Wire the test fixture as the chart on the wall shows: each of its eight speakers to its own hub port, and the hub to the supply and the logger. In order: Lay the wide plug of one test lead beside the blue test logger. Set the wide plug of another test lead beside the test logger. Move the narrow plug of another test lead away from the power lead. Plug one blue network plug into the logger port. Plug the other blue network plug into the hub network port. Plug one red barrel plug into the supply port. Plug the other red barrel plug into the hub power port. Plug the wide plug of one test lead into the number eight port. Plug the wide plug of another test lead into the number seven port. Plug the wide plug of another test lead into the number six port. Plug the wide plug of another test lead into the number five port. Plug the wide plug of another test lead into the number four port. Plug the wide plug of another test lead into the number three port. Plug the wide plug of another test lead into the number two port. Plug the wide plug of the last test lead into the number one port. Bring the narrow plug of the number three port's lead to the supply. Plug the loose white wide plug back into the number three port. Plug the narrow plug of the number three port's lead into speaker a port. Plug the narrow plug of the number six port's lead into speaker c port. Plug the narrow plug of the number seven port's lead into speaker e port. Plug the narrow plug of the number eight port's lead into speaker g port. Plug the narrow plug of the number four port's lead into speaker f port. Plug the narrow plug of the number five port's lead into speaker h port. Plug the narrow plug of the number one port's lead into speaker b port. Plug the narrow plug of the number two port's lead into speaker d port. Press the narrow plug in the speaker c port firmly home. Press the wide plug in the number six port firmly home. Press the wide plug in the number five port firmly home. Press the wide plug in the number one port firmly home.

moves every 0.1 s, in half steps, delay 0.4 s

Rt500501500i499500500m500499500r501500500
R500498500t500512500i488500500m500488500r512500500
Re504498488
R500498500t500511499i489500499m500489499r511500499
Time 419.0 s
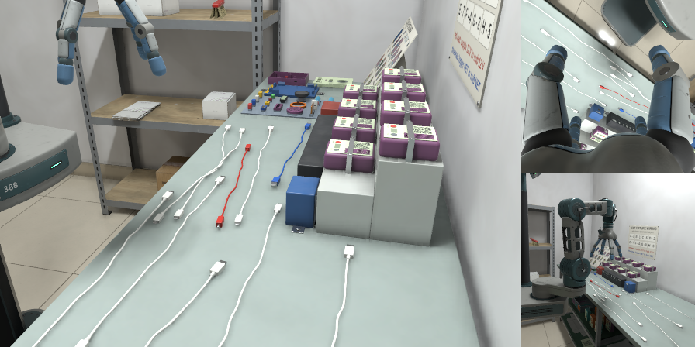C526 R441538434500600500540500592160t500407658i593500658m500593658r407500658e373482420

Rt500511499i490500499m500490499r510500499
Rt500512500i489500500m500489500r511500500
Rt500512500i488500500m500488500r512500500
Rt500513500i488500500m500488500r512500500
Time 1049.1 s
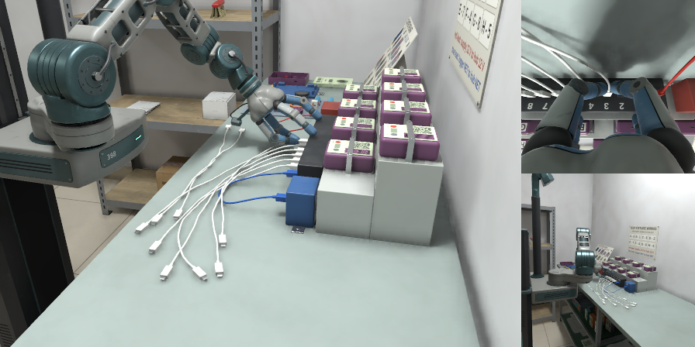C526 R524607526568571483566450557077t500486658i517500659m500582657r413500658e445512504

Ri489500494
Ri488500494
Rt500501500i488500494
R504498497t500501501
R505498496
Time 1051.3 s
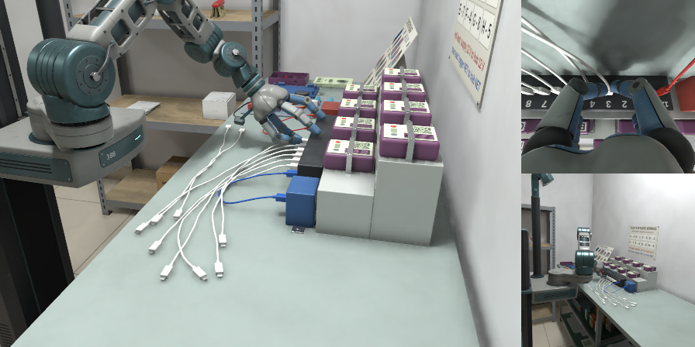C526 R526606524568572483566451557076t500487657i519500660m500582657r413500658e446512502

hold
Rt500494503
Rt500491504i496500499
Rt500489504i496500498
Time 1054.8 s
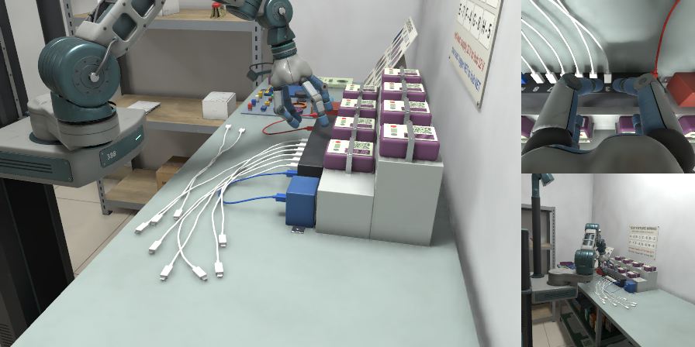C526 R527594525528596493582479553088t500475658i524500658m500582657r413500658e456504490

R463498537501462498500m500488500r511500500
R469498534499462497500m500488500r511500500
R471500530500462496500m500488500r511500500
R472500528502462496500m500488500r512500500
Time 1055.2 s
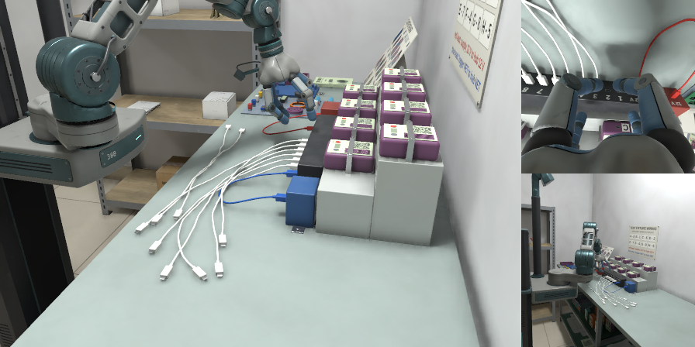C526 R518593534531595499569478569072t500475658i524500658m500566657r429500658e450501491

R471500526501462498500m500488500r512500500
R472500528501462498500m500488500r512500500
R473500531502462496500m500488500r512500500
R472500528504462497500m500488500r513500500
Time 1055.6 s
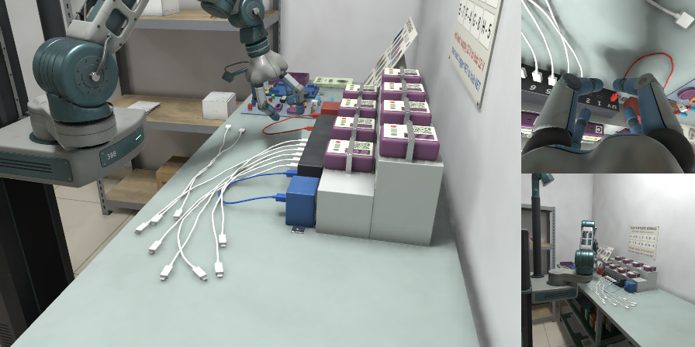C526 R513593540533594507549477584059t500475658i524500658m500553658r441500658e447499490

R473500527503462499500m500488500r513500500e491502491
R472500528503462499500m500488500r513500500
R472500528504462497500m500494500r513500500
R474500529504462497500m500494500r506500500
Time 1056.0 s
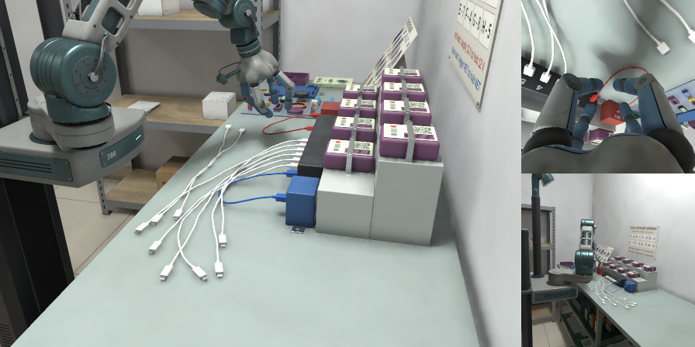C526 R506593548531593518520475595043t500475658i524500658m500537658r457500658e444497489

R474500529501462498500r506500500
R474500529503462499500
R471504530503462499500
R469512529503462499500
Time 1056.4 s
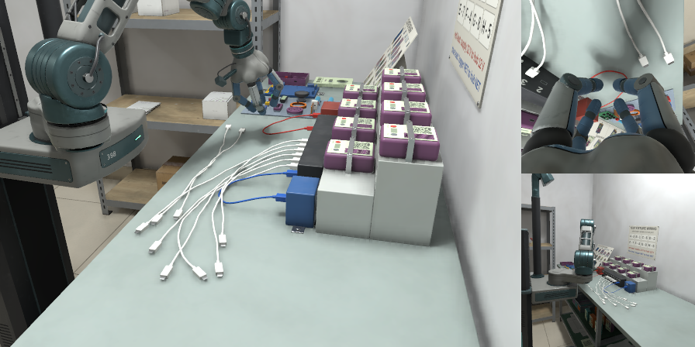C526 R500593554526592528492473596032t500475658i524500658m500527658r472500658e443497487

R469520534503462499500
R468528535504464500500
R469530534504466500500
R476526526503476499500
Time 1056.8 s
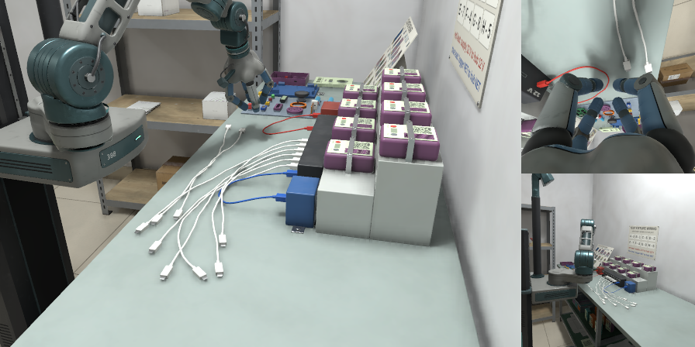C526 R493594561518592535465472589030t500475658i524500658m500524658r475500658e444498488

R485516517503484499500
R491508509
hold
R500500500500500500500
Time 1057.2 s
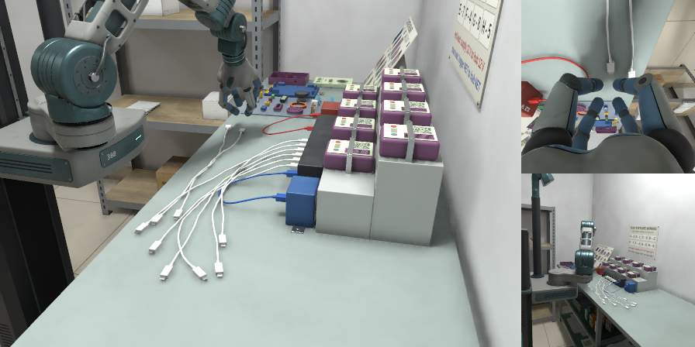C526 R488600567509591540446471579030t500475658i524500658m500524658r475500658e447500491

hold
R501502498
R501506498499500497500
R502514496497500492500
R502524496497498487500
R502532496498498486500
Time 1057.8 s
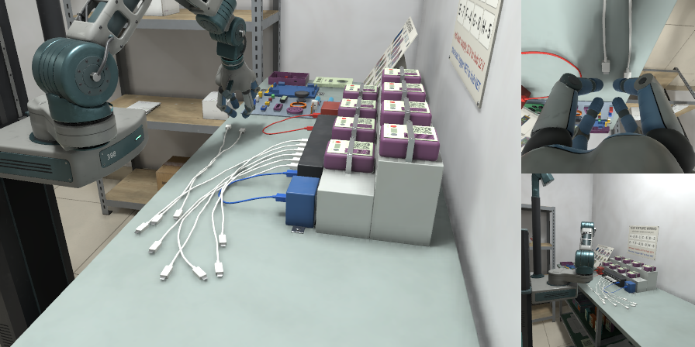C526 R486601569508591542442470576030t500475658i524500658m500524658r475500658e448502493

R504534497497500487500e488514510
R502532496497500492500
R501526498
R500518500
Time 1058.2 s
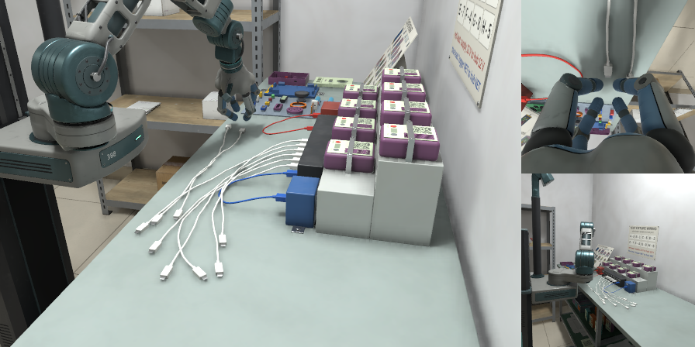C526 R487605568513590541439475575030t500475658i524500658m500524658r475500658e446503495

R500510500
R500504500
hold
hold
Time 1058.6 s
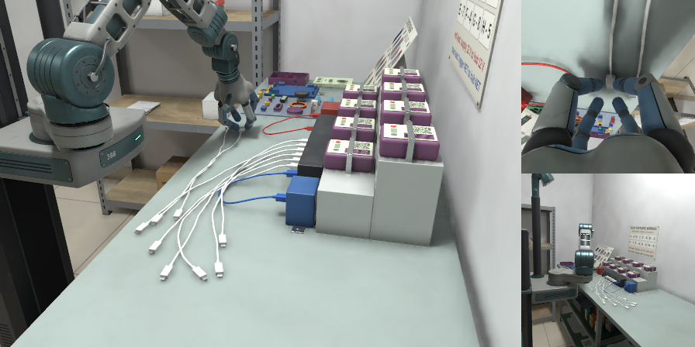C526 R487611568517590539438479576030t500475658i524500658m500524658r475500658e446505496

hold
Rt500506500i494500500m500495500r506500500
hold
Rt500506500i494500500m500494500r506500500
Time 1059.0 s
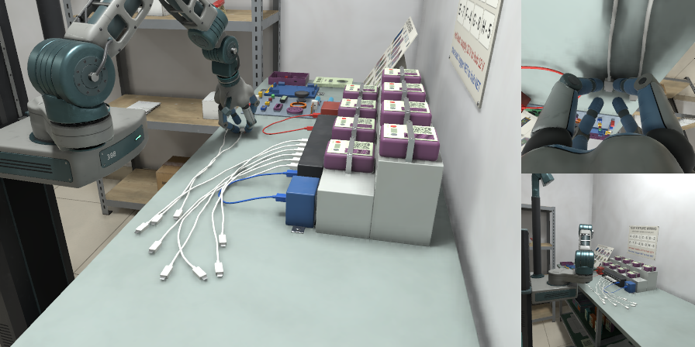C526 R487613568517590539438479576030t500475658i524500658m500524658r475500658e446506497

Rt500506500i494500500m500494500r506500500
Rt500506500i494500500m500494500r506500500
Rt500501499i494500499m500494499r506500499
Ri498500499m500494499r506500499
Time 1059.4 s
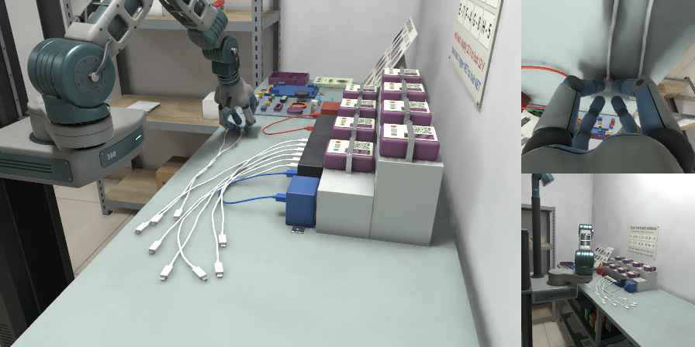C526 R487612568517590539438479576019t500481658i519500658m500519658r481500658e446506497

R500502500i499500499m500495500r506500500
Rm500496500r505500500
Rm500495500r506500500
Rt500502499i497500499m500497498r504500498
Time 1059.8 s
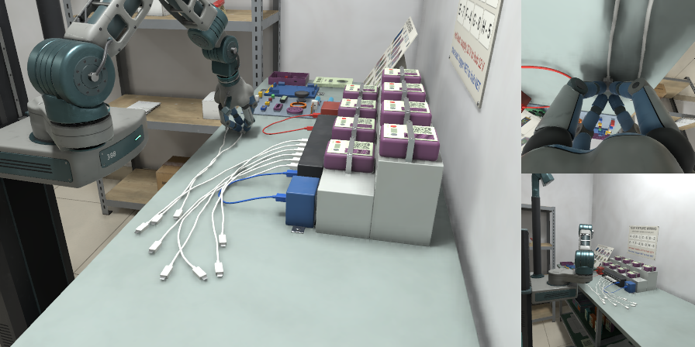C526 R487612568517590539438479576011t500482658i515500658m500512657r487500658e446506497

Rt500505497i492500496m500492495r509500494
Rt500508496i488500494m500488493r513500492
Rt500509496i487500494m500487493r514500492
hold
hold
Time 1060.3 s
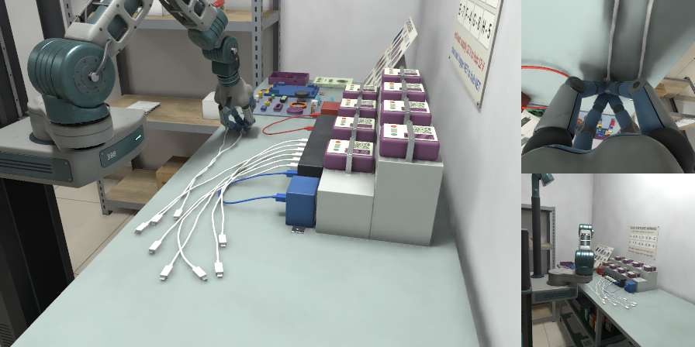C526 R487612568517590539438479576010t500482658i515500658m500511658r490500659e446506497

R500498500i487500493m500488493
R500494500
R500484500
R501474498
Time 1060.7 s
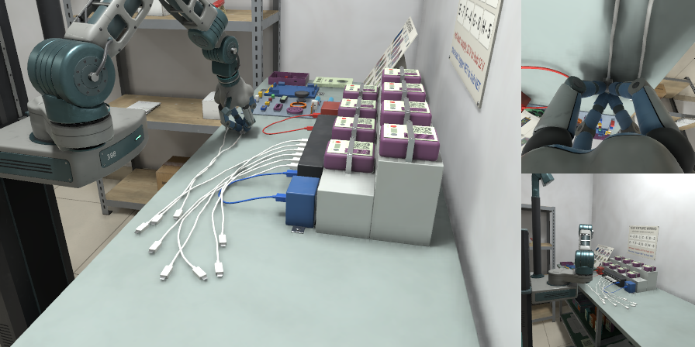C526 R487612568517590539438479576009t500482658i515500658m500510657r491500658e446506497

R504466497500504500500t500509496i490500495m500490494r511500494
R510464494499512502500t500506497i494500497m500493497r507500496
R519470489498520504500i495500498m500495498r506500497
R526476484497528505500
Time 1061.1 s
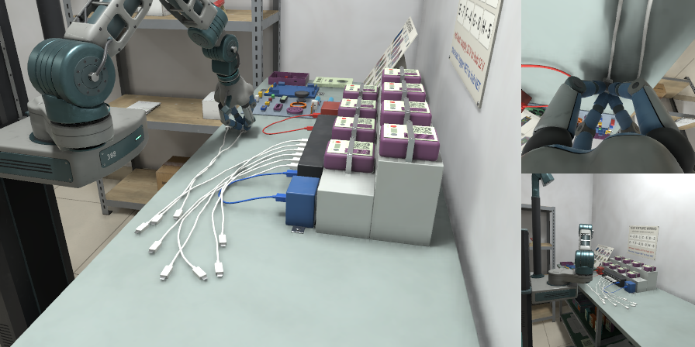C526 R487611568517590539438479576009t500482658i514500657m500510657r491500658e446505496

R531484482498534508500t500505498m500494497
R531488482498536508500t500506498i494500497m500493496r507500496
R535490480498538508500i492500496m500492496r508500496
R535488480498536508500t500507497i491500495m500491495r510500495
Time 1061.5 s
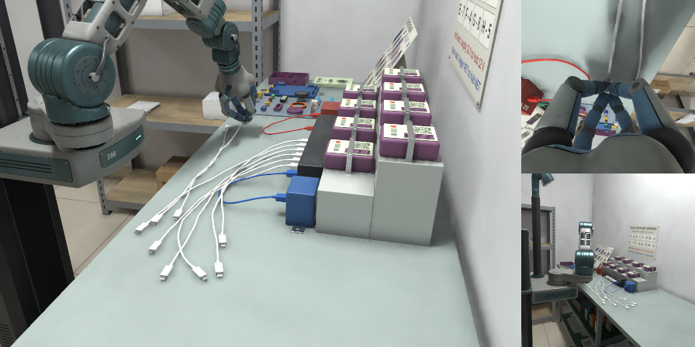C526 R489604566519591537445478581010t500482658i514500657m500511658r490500658e444502494

R535488480499536506500t500508496i490500494m500490494r511500494
R535488480501536507500t500507497i491500496m500491495r509500495
R537482476501538507500i493500497m500492496r508500496
R540474471498538508500i492500496m500491495r509500495e508504493
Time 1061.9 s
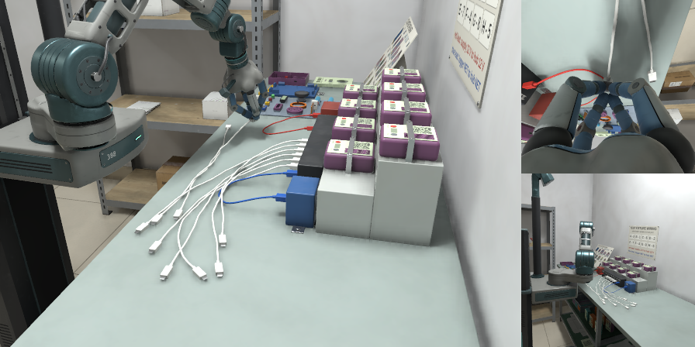C526 R497601561523593530473477593010t500482658i514500658m500510658r490500658e446501494

R541468465496536507500i493500496m500492496r508500496
R542464461496536507500i492500496r509500495
R539466464496536507500t500506497i494500497m500494497r507500496
R534476468495536506500i493500497m500492496r508500496
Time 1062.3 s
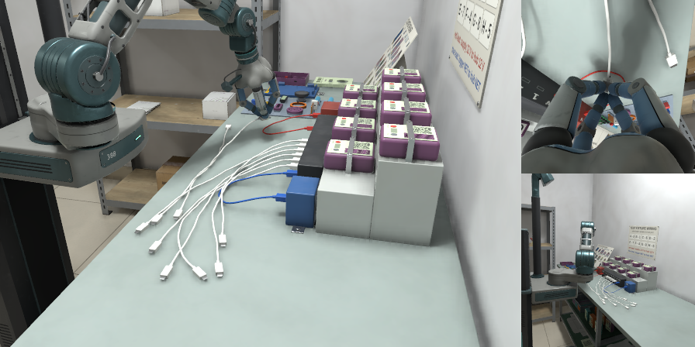C526 R505597557525594523500476597010t500482658i514500657m500510657r490500658e448501493

R530484473495536506500t500507496i492500496m500491495r509500495
R525488477496536507500t500507497i493500497m500492496r508500496
R523490478496538507500t500506498i494500497m500494497r507500497
R524490479499538506500t500505498r506500497
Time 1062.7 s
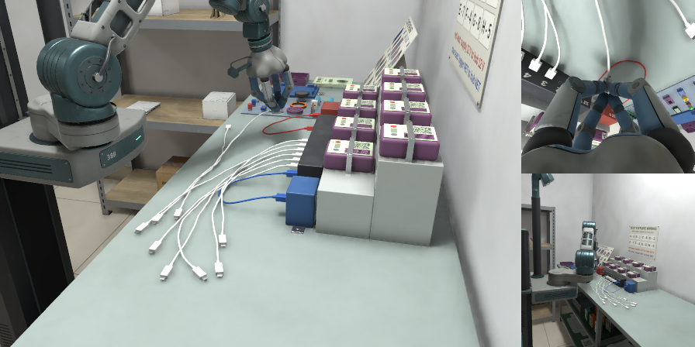C526 R513591549525596515524479595010t500482658i514500657m500510657r490500658e450501492

R525492477499536506500
R528492472498536508500
R533494470498536508500
R537498467501536507500
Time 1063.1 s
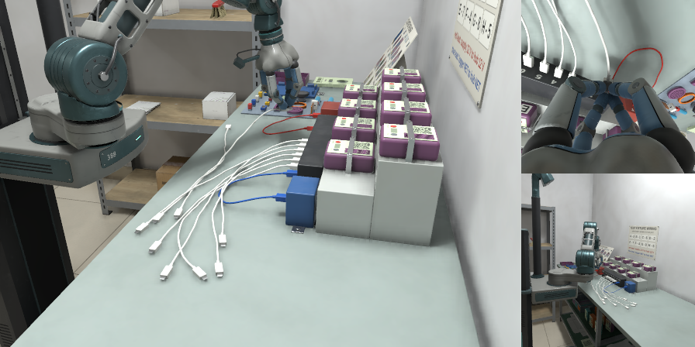C526 R518588544523597506550483585009t500482658i514500657m500510657r490500658e454501493

R538506465501532507500
R539512468500526504500
R538522479501516503500
R532528485500508500500
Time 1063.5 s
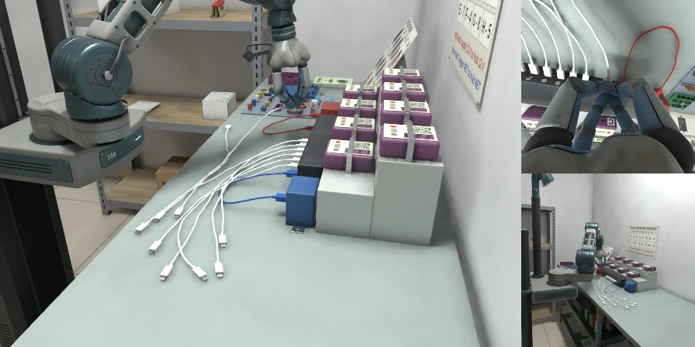C526 R525586537517599499574488566010t500482658i514500657m500511658r490500658e461504494

R523526489500504500500
R515522497e513518502
R507518499e506516501
R501512498
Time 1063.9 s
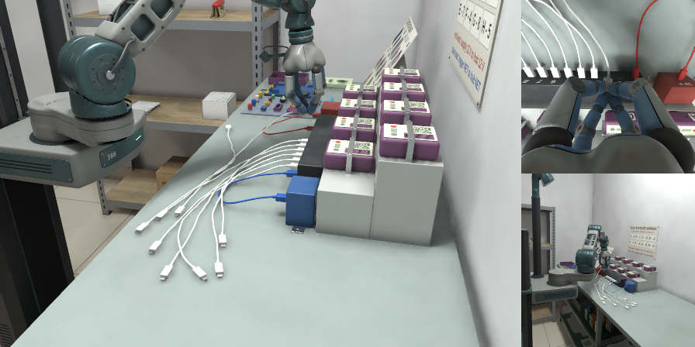C526 R533590531513599497585490553010t500482658i514500657m500511658r490500658e467508495

R498508499
R499504502
hold
R500504500t500506498i493500497m500493497r508500496
